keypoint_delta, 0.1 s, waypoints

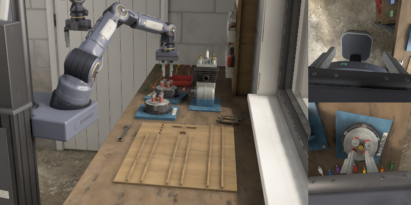R 67 540 2102, 1 100 0, -99 1 15, 25. L -348 377 1996, 0 100 0, 94 0 -33, 110. Base. Camera 668, 0 31 95, 100 0 0

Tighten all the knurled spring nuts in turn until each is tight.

R481508493497500521500500480 L500500500501500500501500500 B500500500
